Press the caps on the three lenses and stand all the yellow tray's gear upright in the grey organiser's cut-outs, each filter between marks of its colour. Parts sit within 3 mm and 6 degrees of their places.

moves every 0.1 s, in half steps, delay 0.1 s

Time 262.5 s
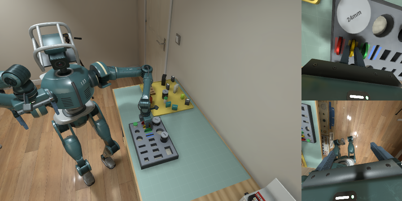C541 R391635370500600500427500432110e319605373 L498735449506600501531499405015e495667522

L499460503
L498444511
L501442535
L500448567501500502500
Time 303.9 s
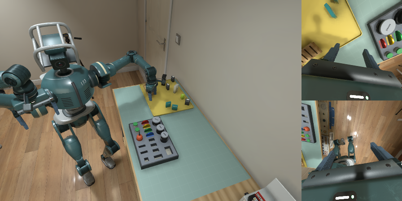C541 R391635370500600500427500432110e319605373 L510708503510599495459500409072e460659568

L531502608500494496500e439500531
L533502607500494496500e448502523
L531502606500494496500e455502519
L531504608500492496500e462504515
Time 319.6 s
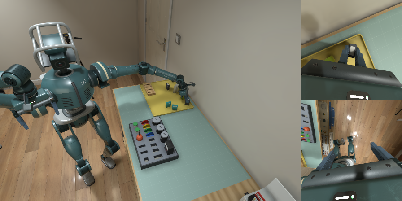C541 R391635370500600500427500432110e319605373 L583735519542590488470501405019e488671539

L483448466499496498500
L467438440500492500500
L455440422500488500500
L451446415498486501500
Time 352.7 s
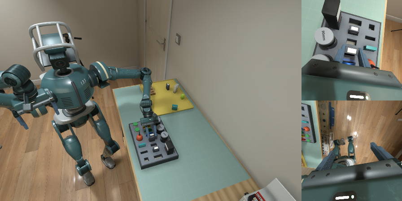C541 R391635370500600500427500432110e319605373 L508726419520578441405501469037e492676526

L501516502
L500496504
L502476503
L502470499
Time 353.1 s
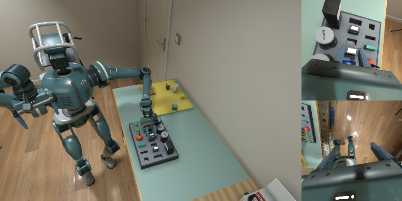C541 R391636370500600500427500432110e319605373 L508725420520578441405501469037e492676527

hold
hold
hold
hold
L500504500
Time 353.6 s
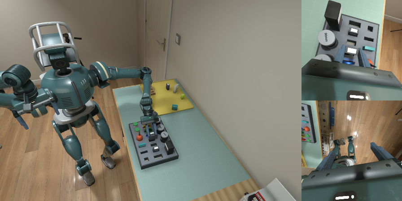C541 R391635370500600500427500432110e319605373 L508722420520578441405501469037e492675527

L502508499
L501512497500498500500
L499512498
L498512501
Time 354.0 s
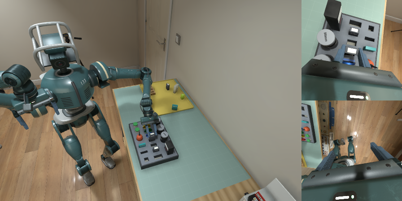C541 R391635370500600500427500432110e319605373 L508724420520578441405501468037e492675526

L500512500
L500512500
L500512500
L500514500
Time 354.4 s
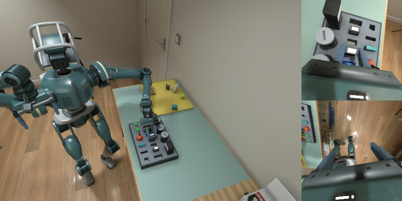C541 R391635370500600500427500432110e319605373 L508726420521578441405501468037e492676526

L500500500500500500500
hold
hold
hold
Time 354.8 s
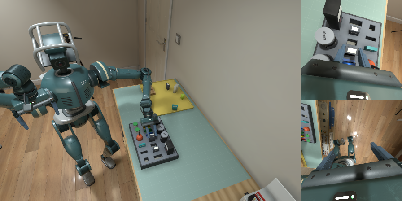C541 R391635370500600500427500432110e319605373 L508726420521578441405501468037e492676526

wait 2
L498512501503502501500
L498518501
L498500501
L498480501
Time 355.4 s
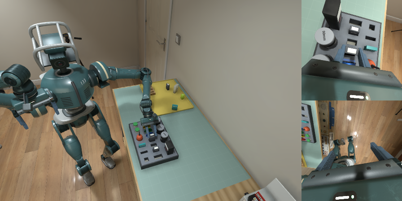C541 R391635370500600500427500432110e319605373 L508726420521578441405501469038e492676526

L499474498
hold
L498496501
hold
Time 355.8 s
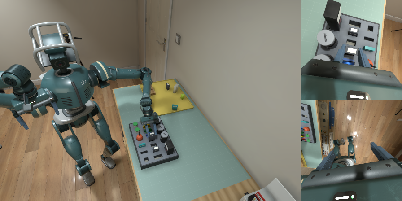C541 R391635370500600500427500432110e319605373 L507723420520579442405501469037e492675526

L501498502
L501484502
L505466504
L520442513500498500500
L540428526500496500500
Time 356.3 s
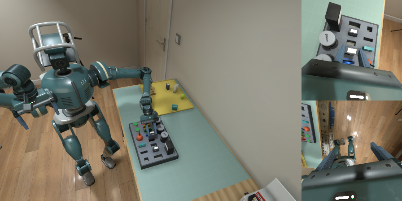C541 R391635370500600500427500432110e319605373 L508718420520579442405501469037e492673527

L561438544500494500500
L578458555500494500500
L586488561500492500500
L590510564500490500500
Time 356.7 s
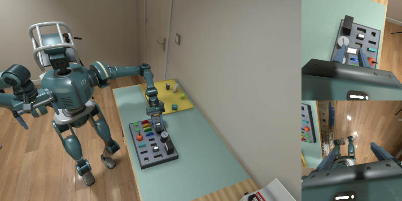C541 R391635370500600500427500432110e319605373 L522707430522579443406501465037e490669534

L586530561499490498500
L581544557499492498500
L574562553500492500500
L563576547500494500500
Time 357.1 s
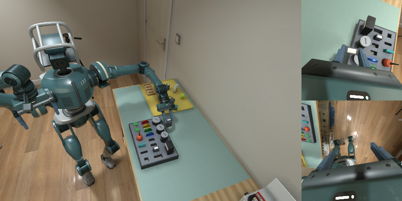C541 R391635370500600500427500432110e319605373 L539714442526579444409501459037e488669538

L546582535500496500500
L529580524502496499500
L515562512e504508491
L506540506
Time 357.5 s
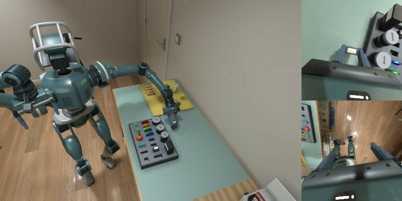C541 R391635370500600500427500432110e319605373 L548730449528579445410501456037e488672537

L501516502
L498506501
hold
hold
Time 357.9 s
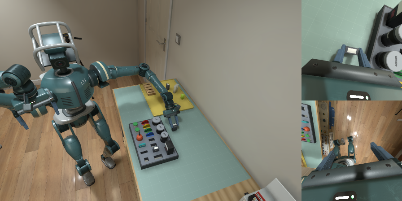C541 R391635370500600500427500432110e319605373 L548734449528579445410501456037e489672536

L499500498
L499504498498500501500
L499508498
L497508499
L497508499
L498510501
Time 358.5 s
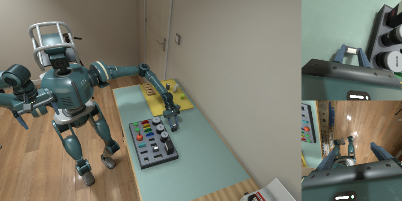C541 R391635370500600500427500432110e319605373 L548735449528579445410501456037e489673536

L500500500500500500500
hold
hold
hold
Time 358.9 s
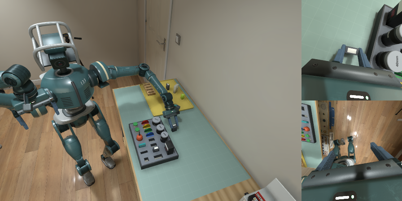C541 R391635370500600500427500432110e319605373 L548735449528578445410501456037e489673536

hold
hold
L500500500500500500510
L500500500500500500509
hold
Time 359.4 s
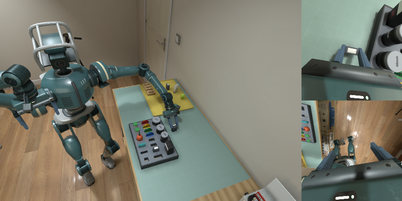C541 R391635370500600500427500432110e319605373 L548735449528578445410501456042e489673536

hold
L500498500
L500484500
L500466500501500502500
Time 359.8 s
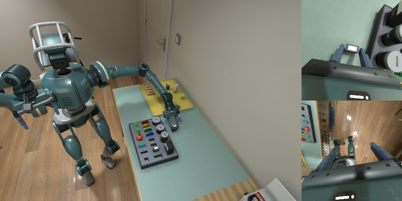C541 R391635370500600500427500432110e319605373 L548735449528579445410501456046e489673536

L498452501510500505500
L498452501521500510500
L498466501526500514500
L499482503527500513500
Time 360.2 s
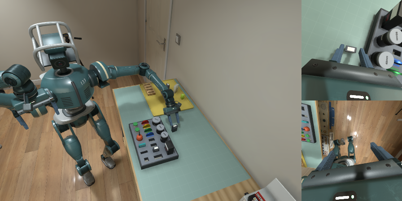C541 R391635370500600500427500432110e319605373 L548725449524585453410501456046e490671533

L499492503524500511500
L499496503520500509500
L499500503518500510500
L499500503517500508500
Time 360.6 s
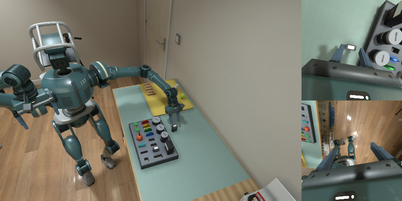C541 R391635370500600500427500432110e319605373 L548724450517593467410501456046e493671526

L498500501517500508500
L499502503517500508500
L501502502514500508500
L499502503514500508506
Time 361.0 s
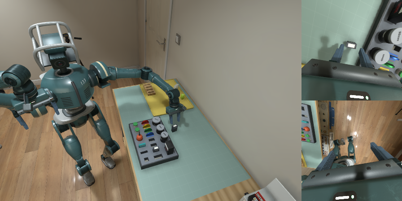C541 R391635370500600500427500432110e319605373 L548724450511597479410500456046e495671519

L498504501517500508500
L498504501517500508500
L498508501520500509500
L499510503520500509500
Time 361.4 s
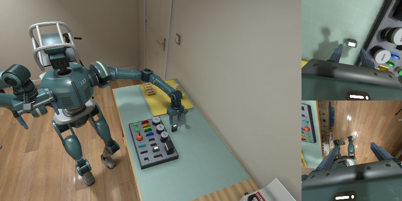C541 R391635370500600500427500432110e319605373 L547725450505599490410500456052e496671512

L499516503516500506500
L499520503510500505500
hold
hold
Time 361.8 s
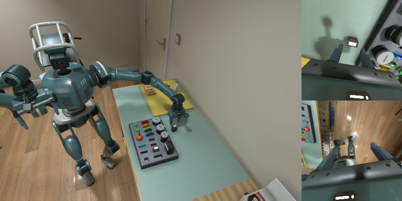C541 R391635370500600500427500432110e319605373 L547728451500600500410501456052e497671506

L500500500
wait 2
L505504492
L508508486500502500500
L506516487
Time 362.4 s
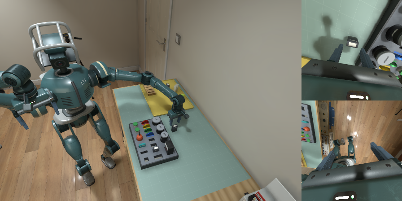C541 R391635370500600500427500432110e319605373 L548729451500600500410501456052e497672506

L502524496
L499534503
L498536501
L499528498
